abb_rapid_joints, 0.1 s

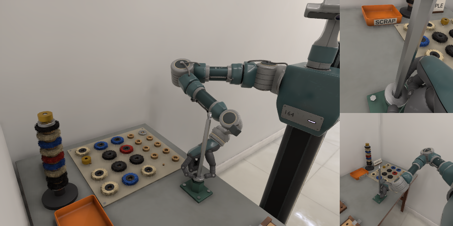R joints 85 52 -111 135 -155 82 -35, 473 -103 44, 29 37 -88, 77 -64 -1, 21, tips 17 22 106, 17 72 108, 6 45 63, -10 43 56, -22 42 51. Torso joints 592. Base. Camera 922 235 535, -60 -68 -43, -77 64 8
MoveAbsJ [85.4,51.8,-111.1,134.5,-155.2,81.6,-34.9], vmax, fine, tool0;
g_MoveTo 21.5;
Set_thumb [16.9,22.3,106.2];
Set_index [17.1,72.4,107.9];
Set_middle [6.2,45.1,63.4];
Set_ring [-10.0,43.1,56.4];
Set_little [-22.0,42.0,51.1];
Set_torso [591.7];
Set_base [0.0,0.0,0.0];

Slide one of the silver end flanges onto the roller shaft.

MoveAbsJ [85.6,51.7,-110.9,134.7,-154.9,81.8,-35.0], vmax, fine, tool0;
g_MoveTo 22.6;
Set_thumb [16.9,21.4,106.0];
Set_index [17.0,73.3,107.8];
Set_middle [6.2,44.6,63.6];
Set_ring [-10.1,43.0,56.5];
Set_little [-21.6,41.9,51.4];
